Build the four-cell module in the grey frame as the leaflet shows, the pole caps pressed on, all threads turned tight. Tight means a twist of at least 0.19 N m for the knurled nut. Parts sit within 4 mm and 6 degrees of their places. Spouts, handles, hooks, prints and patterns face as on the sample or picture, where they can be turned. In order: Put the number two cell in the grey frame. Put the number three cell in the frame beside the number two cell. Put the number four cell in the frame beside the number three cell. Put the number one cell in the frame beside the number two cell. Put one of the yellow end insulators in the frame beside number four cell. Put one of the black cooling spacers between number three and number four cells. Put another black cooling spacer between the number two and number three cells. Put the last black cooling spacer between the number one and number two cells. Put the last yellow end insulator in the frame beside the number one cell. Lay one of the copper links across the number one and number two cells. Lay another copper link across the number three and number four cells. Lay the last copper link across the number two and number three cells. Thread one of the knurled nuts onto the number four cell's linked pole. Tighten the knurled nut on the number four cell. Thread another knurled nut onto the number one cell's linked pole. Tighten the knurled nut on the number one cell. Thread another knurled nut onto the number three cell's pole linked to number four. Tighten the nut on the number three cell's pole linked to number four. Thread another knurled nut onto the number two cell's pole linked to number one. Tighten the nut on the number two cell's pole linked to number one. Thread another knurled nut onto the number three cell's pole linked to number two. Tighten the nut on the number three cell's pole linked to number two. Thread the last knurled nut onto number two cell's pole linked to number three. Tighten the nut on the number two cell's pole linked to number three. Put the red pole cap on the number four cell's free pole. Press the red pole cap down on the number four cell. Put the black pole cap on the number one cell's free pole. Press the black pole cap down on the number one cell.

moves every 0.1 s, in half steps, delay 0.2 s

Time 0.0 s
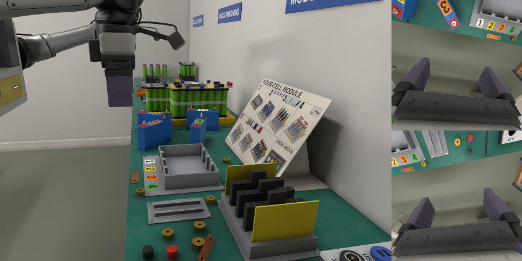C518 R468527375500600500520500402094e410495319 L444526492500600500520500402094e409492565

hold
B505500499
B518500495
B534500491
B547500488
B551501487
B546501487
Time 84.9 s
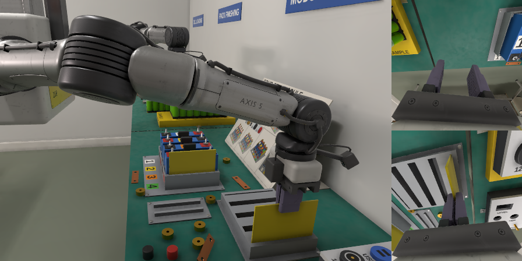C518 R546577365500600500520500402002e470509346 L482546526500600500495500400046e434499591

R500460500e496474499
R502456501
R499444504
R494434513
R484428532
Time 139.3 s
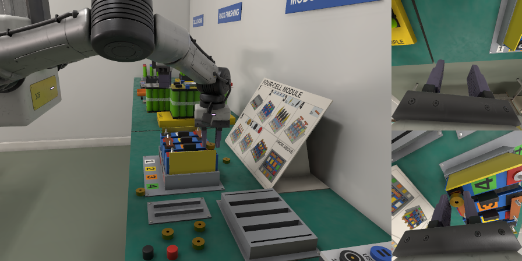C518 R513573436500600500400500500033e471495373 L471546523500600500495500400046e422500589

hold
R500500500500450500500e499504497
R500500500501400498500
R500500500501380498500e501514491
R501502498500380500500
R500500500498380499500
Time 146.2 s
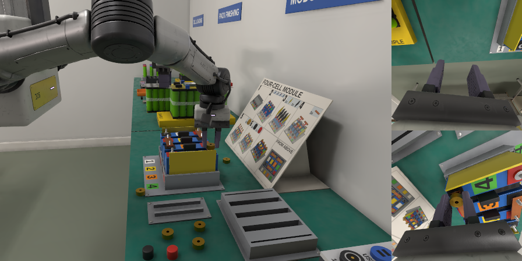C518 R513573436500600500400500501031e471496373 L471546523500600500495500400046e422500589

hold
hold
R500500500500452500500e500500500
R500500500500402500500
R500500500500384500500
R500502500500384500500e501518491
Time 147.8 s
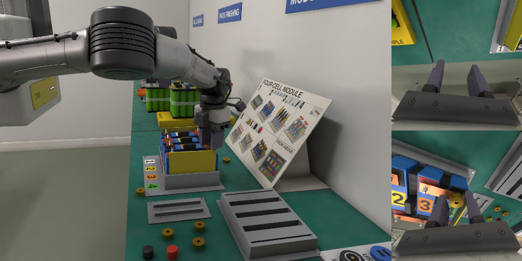C518 R513573436500600500582500442033e471504369 L471546523500600500495500400046e422500589

R500500500500382500500e501510498
R501500498500384500500
R500500500501384498500e501508498
R500500500501390498483
R500498500500430500500
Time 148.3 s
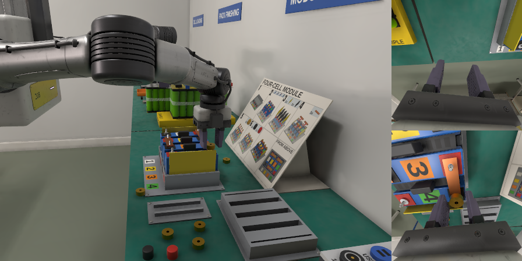C518 R513573436500600501589500545033e471507368 L471546523500600500495500400046e422500589

R500500500500474500500
hold
hold
hold
hold
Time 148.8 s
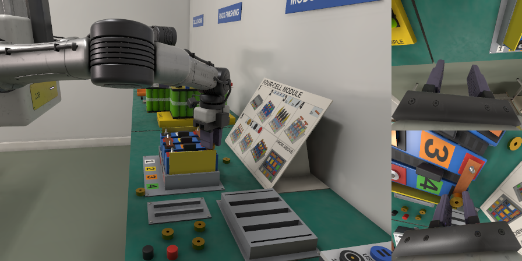C518 R513573436500600501571500571023e471508367 L471546523500600500495500400046e422500589

hold
R500500500500546500500e501490506
R500500500500590500500
R500502500500606500500
R502502501500606500500e499492502
R502502501500608500500
R502502501499608502500e499490504
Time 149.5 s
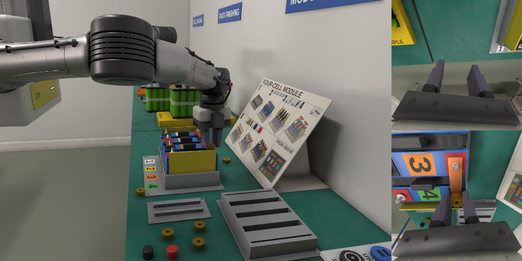C518 R512573436500600501599500516023e471506368 L471546523500600500495500400046e422500589

R502502501499608502500
R502502501500610500500e499488504
R502502501500608500500
R502502501500608500500
R502502501500608500500e499490504
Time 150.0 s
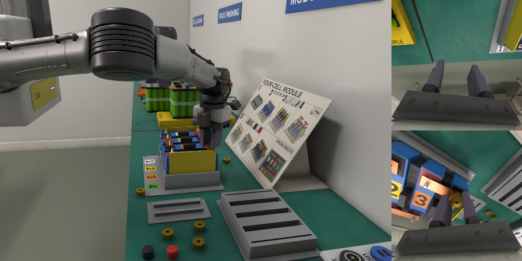C518 R512573436500600500566500425023e471503369 L471546523500600500495500400046e422500589

R502502501500608500500
R502502501500608500500e498486503
R502502501500610500500
R502502501500608500500e498484506
R502502501500604500500
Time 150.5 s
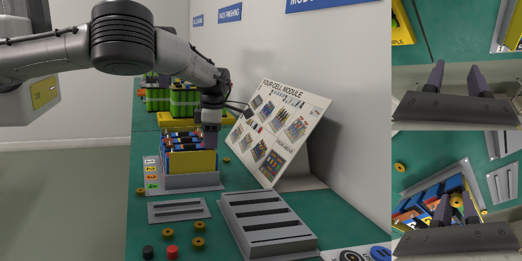C518 R512573436500600500473500404023e471500370 L471546523500600500495500400046e422500589

R502502501500588500500
R500502500501570498490
R502500501501560498500e498488503
R502500501500556500500
R502500501500536500500
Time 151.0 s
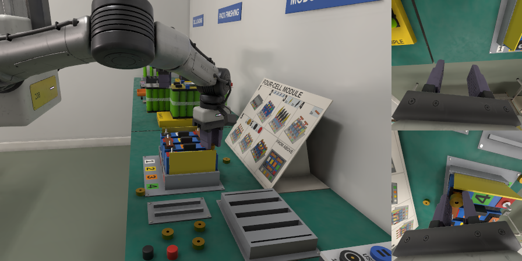C518 R512573436500600501412500453024e471497372 L471546523500600500495500400046e422500589

hold
hold
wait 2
R502500501500502500510
R502500501500502500508
hold
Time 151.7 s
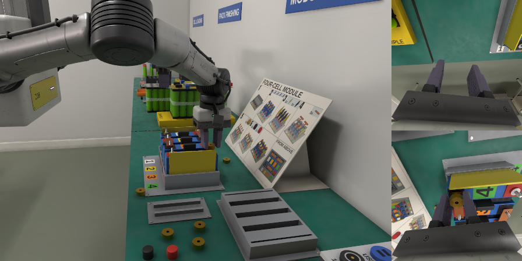C518 R512573436500600500404500473025e471497372 L471546523500600500495500400046e422500589

hold
R500500500
hold
hold
hold
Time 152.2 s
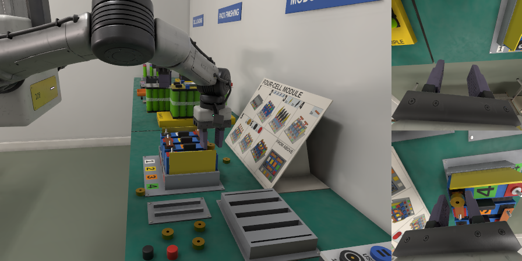C518 R513573436500600500404500473033e471497372 L471546523500600500495500400046e422500589

R500482500500498500500
R500464500500496500507
R503456507500486500500
R505460510500474500500
R508476520500454500500e503494517
R511498527500436500500e510506525
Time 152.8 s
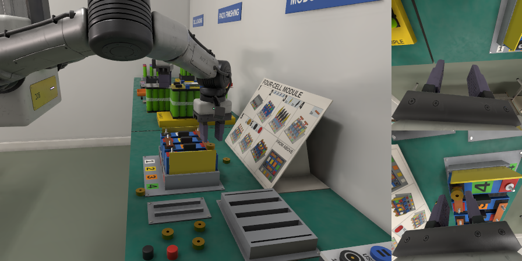C518 R513566437500600500406500466040e470494372 L471546523500600500495500400046e422500589

R515514536500420500500e514520530
R517520540500410500500e516528534
R518522538500408500500e515530536
R518522538501406498500e515530539
R517522540501406498500e512530537
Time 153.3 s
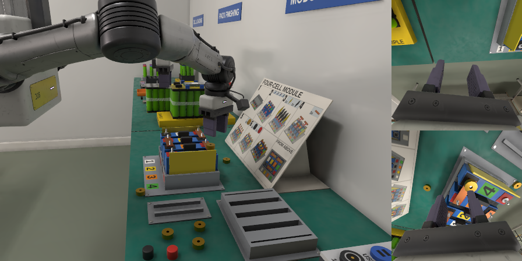C518 R517567445500600500449500414040e474499380 L471546523500600500495500400046e422500589

R517522540498406499500e511530541
R517522540498404499500e510530543
R518520538500404500500e509530542
R518522538500406500500e505532539
R518522538501406498500e506532542
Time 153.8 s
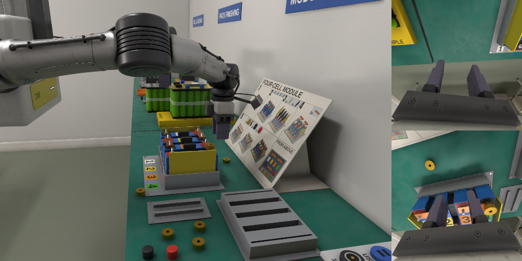C518 R522573455500600500534500406040e477507392 L471546523500600500495500400046e422500589

R517522540501406498500e504526545
R517522540500408500500e502528549
R515520536500414500500e501526546
R514520530501424498500e499522538
R512528525501436498500
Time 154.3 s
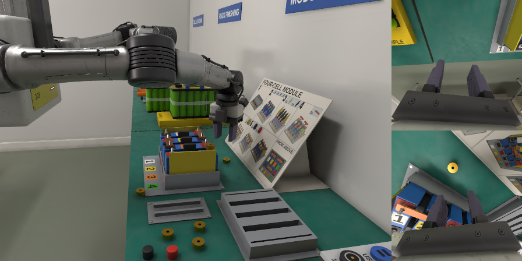C518 R526579466499600500593501464040e478515404 L471546523500600500495500400046e422500589

R508540520500450500500
R506548513500468500500
R503550507501482498500
R501538503
R500524500
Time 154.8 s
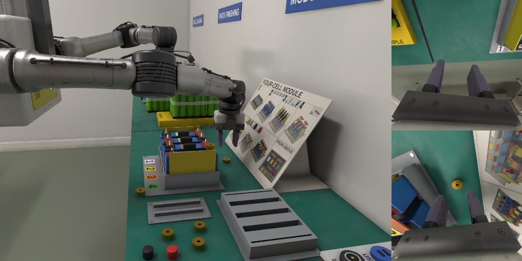C518 R529589471499600501599501510040e477524411 L471546523500600500495500400046e422500589

R502510501
hold
R500500500
hold
R500502500
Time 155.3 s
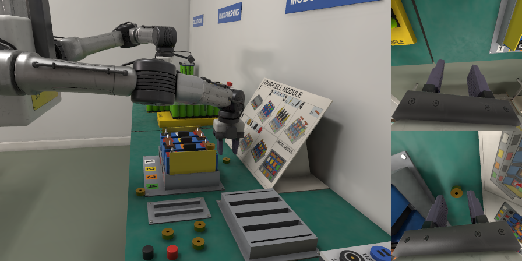C518 R529593471500600501599500512040e477526412 L471546523500600500495500400046e422500589

R500512500
R500522500497500501500
R498528499
R500528500500498500500
R500522500
R500512500
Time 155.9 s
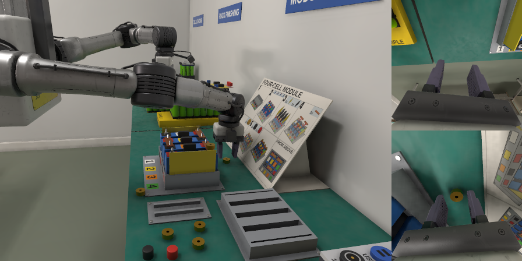C518 R529598471500600500599500512040e476529414 L471546523500600500495500400046e422500589

R500504500
hold
R500500500500500500476
hold
hold
hold
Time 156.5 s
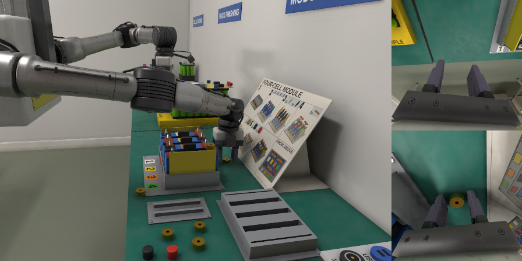C518 R529600471500600500599500513040e476530414 L471546523500600500495500400046e422500589

hold
hold
hold
hold
R500482500e504484501
R500462500e504468493
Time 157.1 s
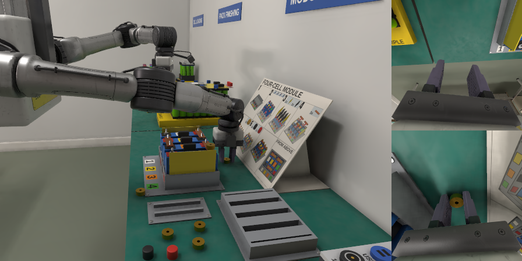C518 R529600471500600500599500513025e476530414 L471546523500600500495500400046e422500589

R501436498498498499500
R497418501500492500500
R493414503500480500500
R489424502499466502500
R480442506499448502500e500460488
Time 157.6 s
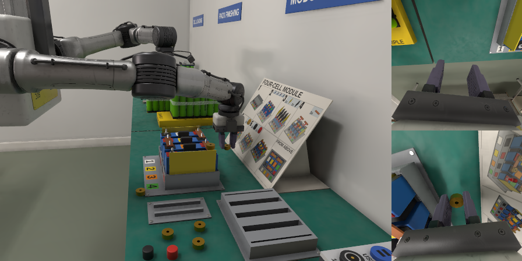C518 R528581472500600500597500523025e477519410 L471546523500600500495500400046e422500589

R474456507500430500500
R468470508500418500500
R467480507499412502500
R464484508499408502500e500490486
R464484508502406501500e502488487
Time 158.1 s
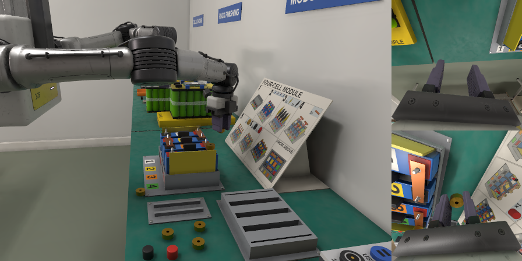C518 R521572473500600499565500576025e477513406 L471546523500600500495500400046e422500589

R466484509502406501500e500490488
R466484509500408500500e499490490
R466484509500408500500e500490493
R466484509499410502500
R470488506499418502500
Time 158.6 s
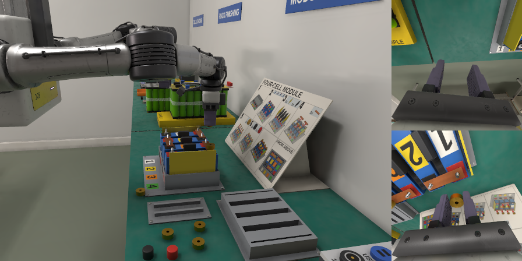C518 R511568476500600500484500599025e477510403 L471546523500600500495500400046e422500589

R472492506500426500500
R478498505500440500500
R482504505502454501500e500496500
R490510505502472501500
R494512501500486500500
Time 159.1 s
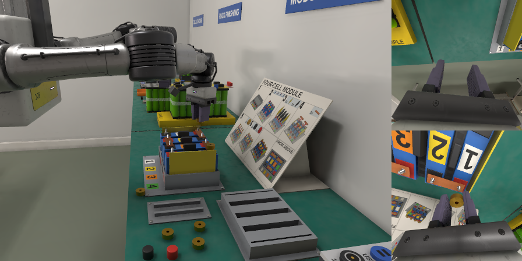C518 R505566477500600500429500570025e477510401 L471546523500600500495500400046e422500589

hold
R500502500500498500500
hold
hold
R500508500500498500500
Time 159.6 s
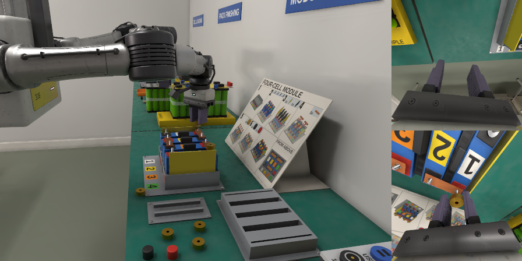C518 R504568478500600500424500565025e477510401 L471546523500600500495500400046e422500589

R500514500500496500500
R498516499
R500514500500498500500
R500514500
R500512500
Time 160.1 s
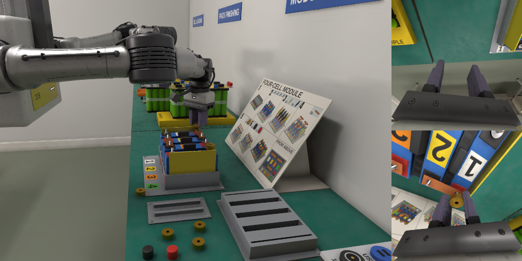C518 R504571478500600500423500564025e477512401 L471546523500600500495500400046e422500589

hold
hold
R500502500500550500500
R500502500500600500500
R500504500500620500500e501496503
